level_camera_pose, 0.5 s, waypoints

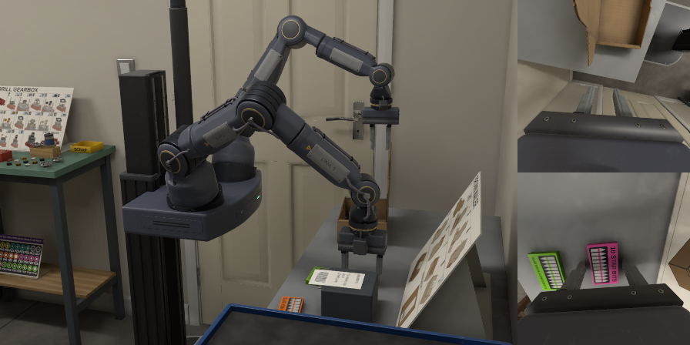R 235 669 1385, 0 100 0, 95 0 -31, 69. L 372 467 1905, 0 100 0, -98 0 21, 35. Base. Camera 684, -1 28 96, 100 3 0
R559667596500600500595500469069 L593617726500600500402500521035 B500500500

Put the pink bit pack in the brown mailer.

R559667596499600500595500469044
